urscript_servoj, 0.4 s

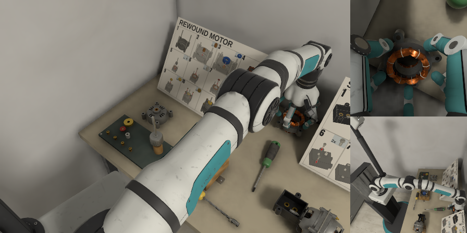R joints -11 75 37 0 67 -71, 788 148 56, 0 0 -100, 12 99 0, 84, tips 0 -50 146, 47 -16 146, 29 40 146, -30 40 146, -47 -15 146. Torso joints 688. Base. Camera 70 -178 817, 39 57 -73, 79 -61 -6
servoj([-0.2000, 1.3089, 0.6544, 0.0008, 1.1746, -1.2464])
rq_move(120)
set_thumb([0.000, -0.050, 0.146])
set_index([0.047, -0.016, 0.146])
set_middle([0.029, 0.040, 0.146])
set_ring([-0.030, 0.040, 0.146])
set_little([-0.047, -0.015, 0.146])
set_torso([0.688])
set_base([0.000, 0.000, 0.0000])

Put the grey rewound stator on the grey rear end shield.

servoj([-0.2001, 1.3147, 0.6521, 0.0007, 1.1694, -1.2464])
rq_move(127)
set_thumb([0.000, -0.047, 0.146])
set_index([0.045, -0.014, 0.146])
set_middle([0.027, 0.037, 0.146])
set_ring([-0.028, 0.038, 0.146])
set_little([-0.045, -0.015, 0.146])
set_base([0.000, 0.000, -0.0001])
